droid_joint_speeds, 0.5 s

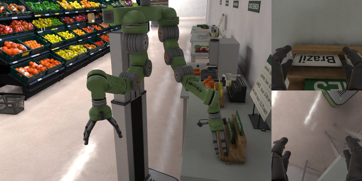R joints 80 -23 92 46 117 152 -14, 148 -590 1066, 0 0 -100, 64 77 0, 126, tips 18 -74 147, 18 74 147, -18 74 147, -18 -74 147. L joints -43 35 19 37 20 -101 3, 543 -166 917, 21 7 -97, -32 95 0, 117, tips 18 67 147, 18 -66 147, -18 -66 147, -18 69 147. Torso joints 823. Base. Camera 783 -1265 1601, -52 78 -34, 84 54 -4

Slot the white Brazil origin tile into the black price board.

[0.00, 0.00, 0.00, 0.00, 0.00, 0.00, 0.00, 0.00, 0.000, 0.000, 0.000, 0.000, 0.000, 0.000, 0.000, 0.000, 0.000, 0.000, 0.000, 0.000, 0.00, -0.06, 0.12, 0.05, 0.07, -0.14, 0.05, 0.25, 0.000, -0.014, 0.004, 0.000, 0.023, 0.003, 0.000, 0.022, 0.003, 0.000, -0.019, 0.004, 0.000, 0.000, 0.000, 0.000]
